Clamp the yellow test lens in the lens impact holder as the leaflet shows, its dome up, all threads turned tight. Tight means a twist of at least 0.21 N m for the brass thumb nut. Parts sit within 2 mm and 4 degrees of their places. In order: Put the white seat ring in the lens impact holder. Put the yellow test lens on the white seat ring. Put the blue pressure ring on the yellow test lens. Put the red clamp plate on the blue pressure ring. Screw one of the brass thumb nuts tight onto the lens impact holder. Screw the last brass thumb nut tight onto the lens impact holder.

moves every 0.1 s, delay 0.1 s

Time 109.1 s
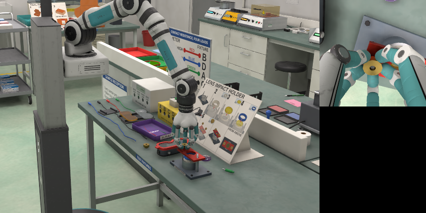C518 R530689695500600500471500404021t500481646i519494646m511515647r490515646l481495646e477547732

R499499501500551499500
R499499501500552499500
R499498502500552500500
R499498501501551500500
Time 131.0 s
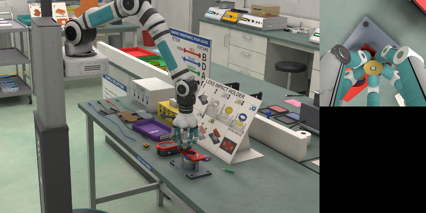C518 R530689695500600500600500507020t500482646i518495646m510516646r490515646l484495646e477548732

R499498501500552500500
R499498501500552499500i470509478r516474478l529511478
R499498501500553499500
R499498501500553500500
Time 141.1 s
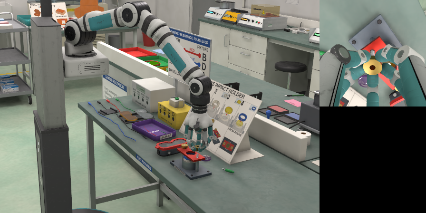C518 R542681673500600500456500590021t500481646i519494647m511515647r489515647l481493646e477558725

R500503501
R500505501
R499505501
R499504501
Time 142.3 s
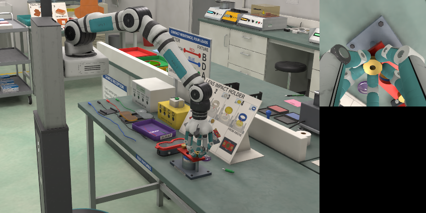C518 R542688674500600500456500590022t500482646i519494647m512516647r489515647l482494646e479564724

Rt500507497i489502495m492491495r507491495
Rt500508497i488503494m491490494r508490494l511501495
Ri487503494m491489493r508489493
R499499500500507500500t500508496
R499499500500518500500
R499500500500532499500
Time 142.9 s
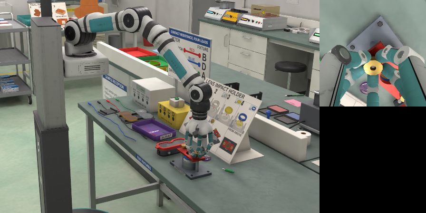C518 R542688674500600500468500595021t500482646i519495647m511516647r489515647l482494646e479564724

R499499500500544499500
R499499500500550500500
R499499500500552500500
R499499500500552500500
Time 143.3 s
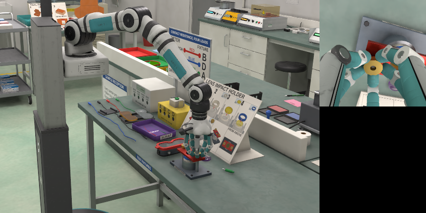C518 R542688673500600500536500593021t500482646i519495647m512516647r490515647l482494646e479563724

R499499500500552500500
R499499500500552500500
R499499500500552499500
R499499500500552499500
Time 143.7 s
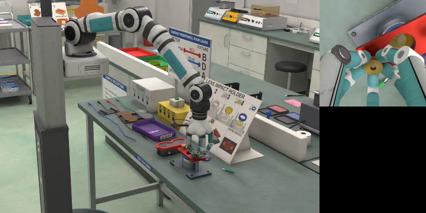C518 R542688673500600500591500542021t500482646i519494647m512515647r490515647l482494646e479563724

R499499500500553500500
R499499500500553500500
R499499500500552499500
R499499500500552499500
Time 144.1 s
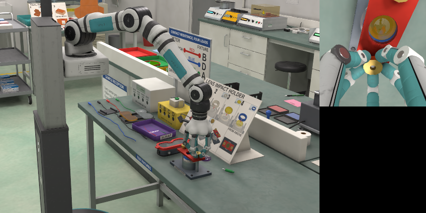C518 R542688673500600500594500466021t500481646i519494647m512515647r490515647l482493646e479563724

R499499500500552500500m490490492l510502495
R499499500500552500500
R499499500500552499500
R499499500500551499500
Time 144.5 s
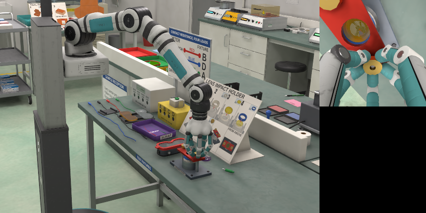C518 R542688673500600500543500410021t500481646i518494647m511515646r489515647l482493646e479564724

R499499500500551499500
R499499500500552500500
R499499500500552500500
R499499500500552500500
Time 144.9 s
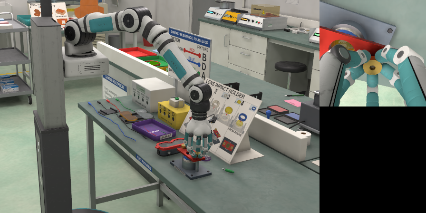C518 R542688673500600500468500405021t500481646i518494647m511515646r489514647l481493646e479564724

R499499500499552499500
R499499500499551500500
R499498500500551500500m492491494
R499499500500552500500
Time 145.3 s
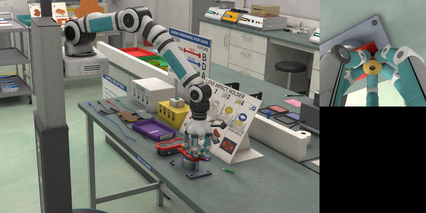C518 R542688673500600500411500455021t500481646i518494647m511515646r489514647l481493646e479564724

R499499500500552500500
R499498500499551500500
R499498500499551500500
R499499500500538500500
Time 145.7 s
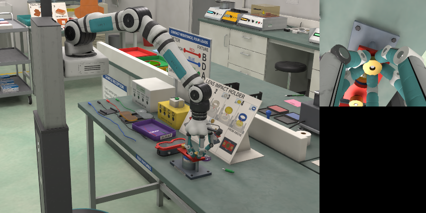C518 R542688674500600500405500530021t500481646i518494647m511515647r489515647l481493646e479563724

R499498500500518500500
hold
hold
Rt500508496i488502494r509491493l510503495
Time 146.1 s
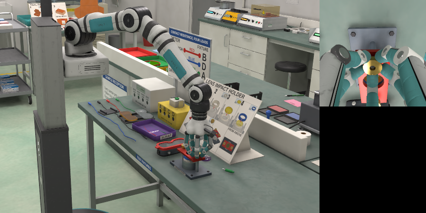C518 R542688674500600500411500545021t500481646i518495647m511515647r489515647l481494646e479564724

Rt500504498i494501497m496495497r504496497l505501498
R499499500500497500500t500499500i500501500m500500501r500499500l500499500
R499499500500492500500i501500500m500501500r499500500
R499499500500487500500t500499500l499499500
R499499500500477500500t500499500i501499500m501500499r500501500
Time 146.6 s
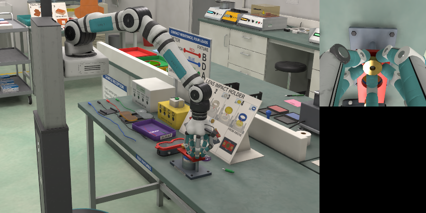C518 R542688673500600500406500535025t500480646i520495647m511517647r486516647l480493646e479564724

R498499501500467500500t500498500i501499500m501501500l499500500
R498499501500458500500t500497500i503498500m503503500r500503499l497499500
R499499501500451500500t500497500m502502500r500503499
R499499501500449500500l499500500
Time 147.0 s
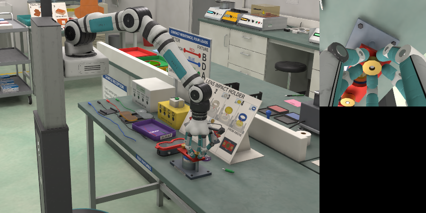C518 R542688673500600500401500486029t500477646i521494647m513519647r486518647l478492646e479564724

R499499501500449499500m501501500r499502500
R499498500500449499500l500501500
R498498500500448500500
R498499500500448500500
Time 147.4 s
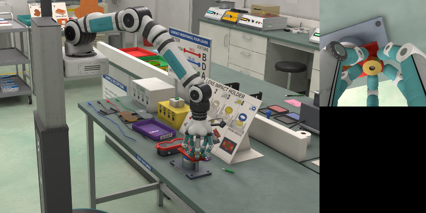C518 R542688673500600500447500415032t500476646i523493647m514520647r485520647l477493646e478563724

R499499501500449500500
R499499501499449500500
R499498501499449500500
R499498500500449500500
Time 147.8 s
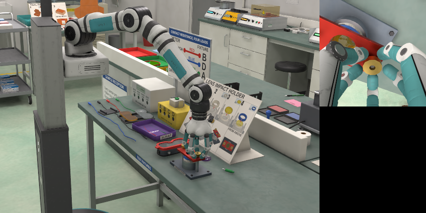C518 R542688673500600499512499401033t500476646i523493647m514520647r485520647l477493646e479563724

R499499500500449500500
R498499501500448500500
R499499501500448500500
R499498500500449500500
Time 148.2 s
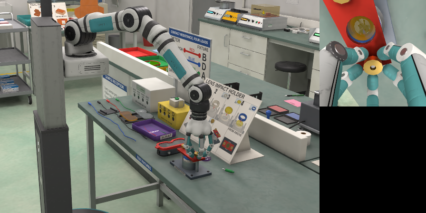C518 R542688673500600500584500445033t500476646i523493647m514520647r485520647l477493646e478563724

R499499500500449500500
R499499501500449500500
R498499501500449500500
R498499501499448500500
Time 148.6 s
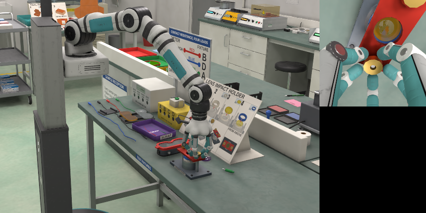C518 R542688673500600500598500519033t500476646i523493647m514520647r485520647l477493646e478564724

R499498500499448500500
R499498501500449500500
R499499501500449500500
R499499500500449500500
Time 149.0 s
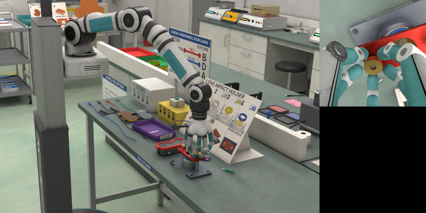C518 R542688673500600500557500582033t500476646i523493647m514520647r485520647l477493646e478563724

R499499500500449500500
R499499501500449500500
R498499501499448500500
R498498501499448499500
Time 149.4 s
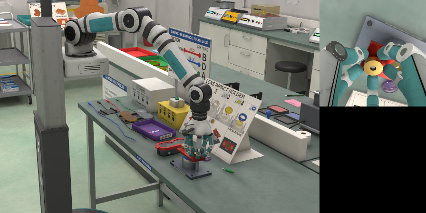C518 R542688673500600500484500599033t500476646i523493647m514520647r485520647l477493646e479564724

R499498501500452500500
R499499500500471500500
R499499500500490500500
hold
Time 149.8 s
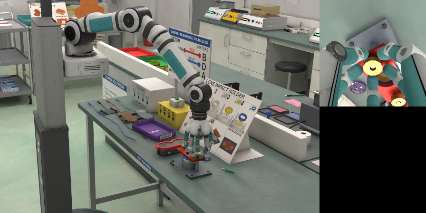C518 R542688673500600500442500581033t500476646i523493647m514520647r485520647l477493646e479564724

hold
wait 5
Rt500503500i496501499m498496499r502497500l503501500
R498498501500501500500t500505500i494502499m497495499r503496500l504501500
R498498501500506500500i495502500m497495500r503496500l504501500
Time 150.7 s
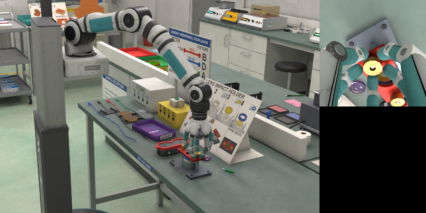C518 R542688673500600500442500582029t500478646i521493647m513518647r486519647l478493646e479563724

R499499501500513499500t500505500i496501500m497496500r503496500l504501500
R499499501500524499500t500499500i501500500m499498500r500499499l500499500
R499499501500533500500t500503498i495502497m497496497r503495497l504501498
R499500501500542500500t500507496i490504494m494493494r506491494l509502495
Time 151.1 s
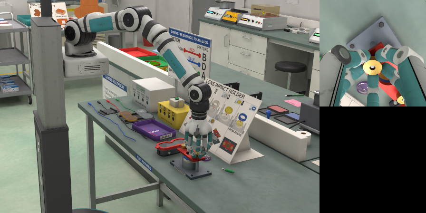C518 R542688674501600500466500594025t500480647i519493647m512515647r488517647l480494647e478563724

R499499500500548500500t500509495i487505493m492491493r507489493l512504493
R499498500500551500500
R499498500500552500500t500508496l511503494
R499498500500552500500i489505494r506489494l511502495
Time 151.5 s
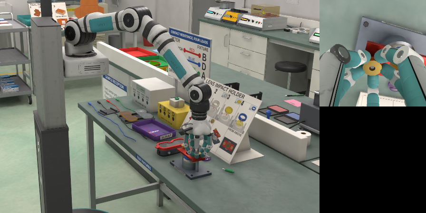C518 R542688674500600500536500593022t500481646i517494646m511515646r489517646l481495646e479563724

R499498500500551499500
R499498500500551499500
R499498500500552500500
R499498500500552500500
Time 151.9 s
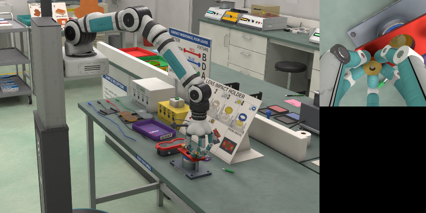C518 R542688674500600500591500542022t500481646i517494646m511515646r489516646l481494646e479563724

R499498500500551500500
R499498500500551500500
R499498500500551499500
R498498500500551499500
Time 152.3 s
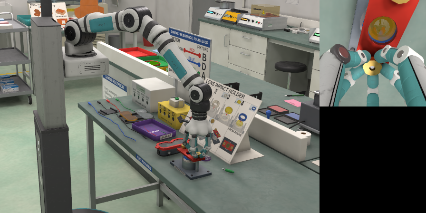C518 R542688674500600500594500467022t500481646i517494646m511515646r488516646l481494646e479563724

R498498500500552500500
R498498500501552500500i489506494l511502494
R498498500500551500500
R498498500500551500500
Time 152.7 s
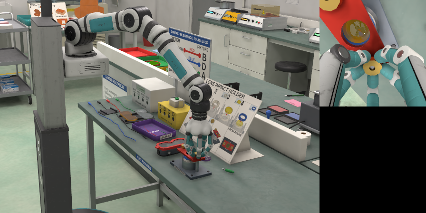C518 R542688674500600500544500410022t500481646i518494646m511515646r488516646l482494646e479563724

R498498500500552500500
R498498500500552500500
R498498500500551500500
R498498501500551500500
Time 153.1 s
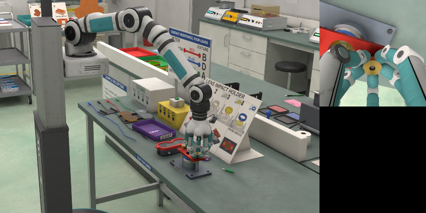C518 R542688674500600500469500405022t500481646i518494646m511515646r488516646l482494646e479564724

R498498501500551500500
R498498501500551500500
R498498501500552500500
R498498501500552500500
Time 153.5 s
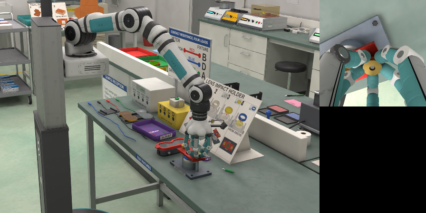C518 R542688673500600500412500453022t500481646i518494646m511515646r488516646l482494646e479564724

R498498501500551500500
R498498501500551500500
R498498501500548500500
R499498501500530500500
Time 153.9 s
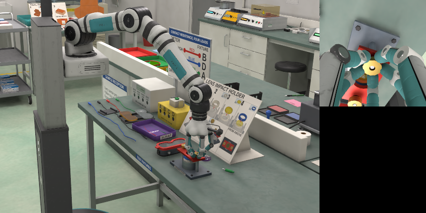C518 R542689673500600500404500528022t500481646i517494646m511515646r488516646l482494646e478564724

R499498501500511500500
hold
hold
Rt500506497i492505495m495493496r505492496l509501496
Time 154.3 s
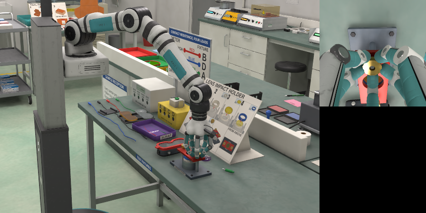C518 R542689673500600500410500545022t500481646i517494646m511515646r488516646l482494646e479564724

R499498501500498500500t500502499i497502499m498498499r502497499l503501499
R499498501500493500500t500499500i501500500m500501500r500501500l499500500
R499498501500487499500
R499498501500477499500t500499500m501500500r500501500
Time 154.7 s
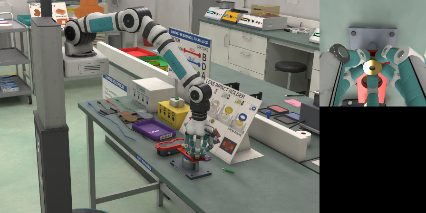C518 R542688674500600500406500535025t500479646i519494647m511517646r487517647l480494646e478564724

R498499501499467500500i500499500m501500500r499501500l499500500
R498499501499457500500t500498500i502499500m502501500r498502500l497499500
R499499500500451500500m502501499
R499498500500448500500i502499499
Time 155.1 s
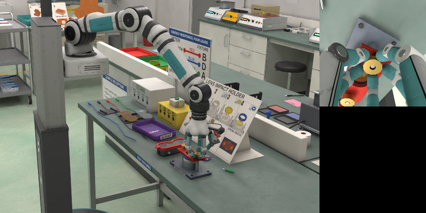C518 R542688674500600500403500475029t500478646i521494647m513518646r486519647l478493646e479563724

R499499501500447500500l499500500
R499499501500447500500t500499500i502499500m501501500
R499499500500448500500m501501501
R498498500500448500500t500499500m501501501
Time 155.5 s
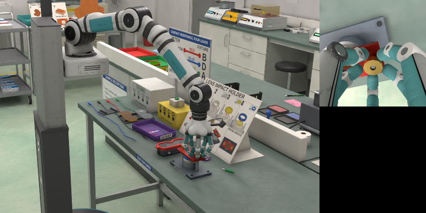C518 R542688674500600500449500414031t500476646i523493646m514519646r486519647l477493646e479564724

R498498500500447500500
R499499501500447500500m500501500l499500501
R499499501500448500500
R499499501500448500500
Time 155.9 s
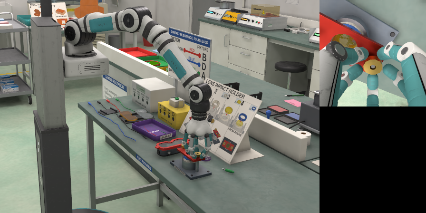C518 R542688674500600500526500403032t500476646i523492646m514520646r486519647l477493647e479564724

R499498500500447499500
R499499500500447500500
R498499500500447500500
R499499501500448500500
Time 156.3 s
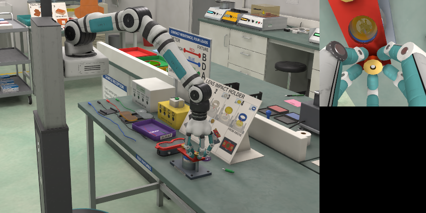C518 R542688674500600500587500451032t500476646i523492646m514520646r486519647l476493647e479564724

R499498501499448500500
R499498501499447500500
R499499501500447500500
R499499500500448500500
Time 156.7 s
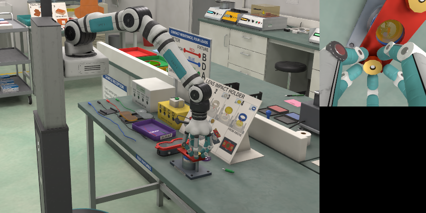C518 R542688674500600500596500527032t500476646i523492646m514520646r486519647l476493647e479563724

R498499500500448500500
R498498500500447500500
R499498501500447500500
R499499501500448499500
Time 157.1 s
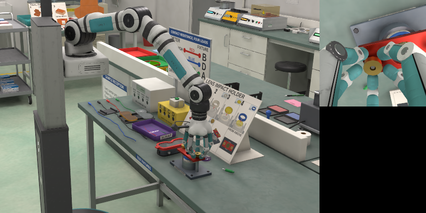C518 R542688674500600500549500587032t500476646i523492646m514520646r486519647l476493647e479564724

R499499501500448499500
R499499500499447500500
R499498500499447500500
R499499501500448500500
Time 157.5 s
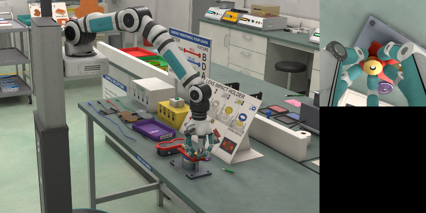C518 R542688673500600500482500598032t500476646i523492646m514520646r486519647l476493647e479563724

R498499501500463500500
R498499501500484500500
hold
hold
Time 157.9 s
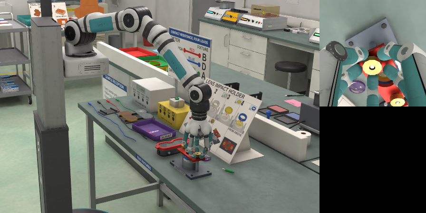C518 R542688674500600500442500581032t500476646i523492646m514520646r486519647l476493647e479563724

Rr501499500l502500500
R499498500500502500500t500504500i497501501m498497500r503496500l505501500
R499498500500507500500t500505500i496501501m497496500l506502500
R499499500500513500500t500505500i495502500r503496500l506502500
R499499501500523499500t500499500i494502500m497496500r503495500l506502500
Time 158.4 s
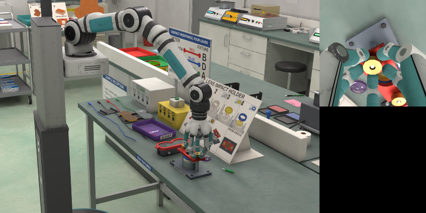C518 R542688674500600500448500585026t500479647i520493647m512517647r488517647l480494647e479564724

R498499501500534500500t500499500i494502500m500499500r500499500l501500499
R498500500500543500500t500503499i496501498m498497499r502496498l505501498
R499500500500548500500t500508497i493503495m496494496r505492495l510503494
R499500501500551500500t500510495i489505492m493490493r508488492l515504492
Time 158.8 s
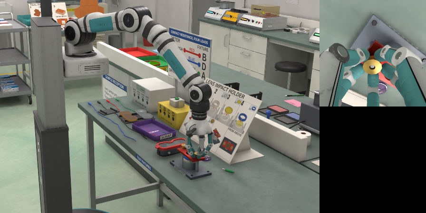C518 R542688674500600500500500600024t500480647i518493647m512516647r489517648l481495648e478563724

R499499501500551500500i488505493m492490493r507487492l515504492
R499499501500551500500
R499499500500552500500t500508496m493491494
R499499500500552500500
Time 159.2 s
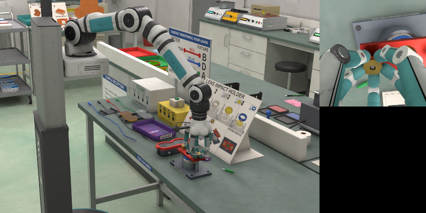C518 R542688674500600500569500572022t500481646i517493646m511515646r491516647l482495647e479564724

R499499500500551500500
R498499500500551500500
R498499500500552500500i490506494r505487493l514502492
R499499500500552499500
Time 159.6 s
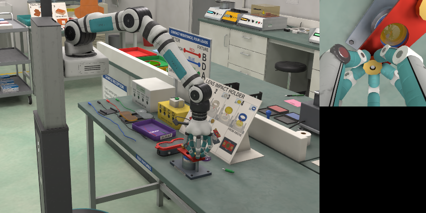C518 R542689674500600500600500504022t500481646i517493646m511515646r491516647l482496647e479564724

R499499501500551499500
R498498501501551500500
R498499500501552500500
R498499500500552500500
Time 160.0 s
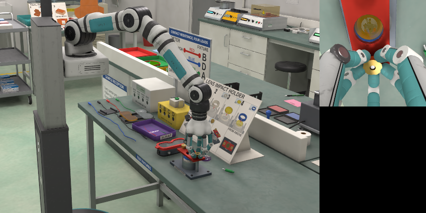C518 R542689674500600500574500433022t500481646i517493646m511515646r490516647l482495647e479564724

R498498501500551500500
R499499501500551500500
R499499500500552500500
R498498501500552500500
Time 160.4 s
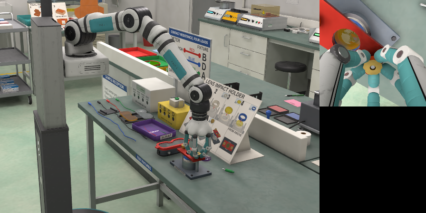C518 R542689674500600500506500400022t500481646i517493646m511515646r490516647l482495647e479564724

R498499501500551499500
R499499500500551499500
R499498500500552500500
R499498501500552500500
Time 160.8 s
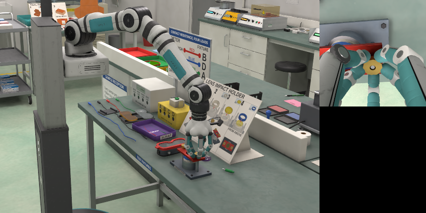C518 R542689674501600500442501418022t500481646i517493646m511515646r490516647l482495647e478564724

R499498501500551500500
R499498501500551500500
R499498500500551500500
R499498500500551500500
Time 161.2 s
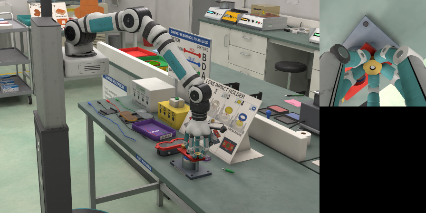C518 R542689674500600500400500491022t500481646i517493646m511515646r490516647l482495647e479564724

R499498501500548500500
R499498501500531500500t501509495i490507494r504487493l514503493
hold
Rt501508497i492506496m494493496r503488495l512502495
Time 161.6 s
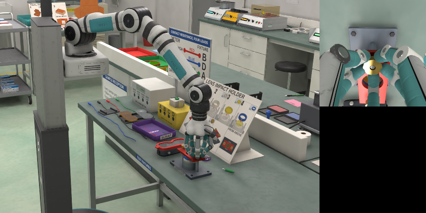C518 R542689674500600500411500546022t500481646i517494646m511515646r490516647l482495647e479564724

Rt501507498i494505497m495494497r502490496l511502496
Rt501507497l511502495
Rm495493496r503490495
Rt500504498i496502498m498496498r502495498l505501497
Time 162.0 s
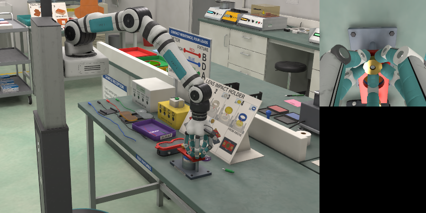C518 R542689674500600500411500545023t500481647i518494647m511516647r489516647l482495647e479564724

Rt500499500i499500500m500500499r500499500l499500500
R498499501500496500500i501500500m500501500r499500500
R498499501500491500500m500501500r499500500
R499499500500482500500t500499500i501500500m501501500r499501500l499500500
R499499500500472500500i501500500
